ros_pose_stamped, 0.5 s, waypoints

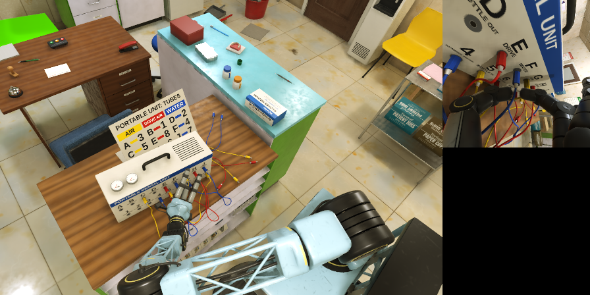R 641 62 109, 67 -68 -30, -13 -50 85, 12, tips 0 -19 158, 30 124 157, 0 16 160, -30 125 157. Base. Camera 147 449 1303, 36 -47 -80, -70 -71 9
pose: {position: {x: 0.6414, y: 0.0621, z: 0.1092}, orientation: {x: 0.795, y: 0.129, z: 0.346, w: 0.481}}
gripper: {position: 0.0120}
thumb: {thumb_x: 0.0000, thumb_y: -0.0188, thumb_z: 0.1579}
index: {index_x: 0.0303, index_y: 0.1244, index_z: 0.1567}
middle: {middle_x: 0.0000, middle_y: 0.0165, middle_z: 0.1600}
ring: {ring_x: -0.0303, ring_y: 0.1251, ring_z: 0.1566}
base: {forward: 0.0000, left: 0.0000, turn_left: 0.000}

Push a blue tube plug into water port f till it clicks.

pose: {position: {x: 0.6416, y: 0.0623, z: 0.1090}, orientation: {x: 0.795, y: 0.129, z: 0.345, w: 0.481}}
gripper: {position: 0.0036}
thumb: {thumb_x: 0.0000, thumb_y: -0.0167, thumb_z: 0.1576}
index: {index_x: 0.0303, index_y: 0.1246, index_z: 0.1567}
middle: {middle_x: 0.0000, middle_y: 0.0131, middle_z: 0.1594}
ring: {ring_x: -0.0303, ring_y: 0.1250, ring_z: 0.1566}
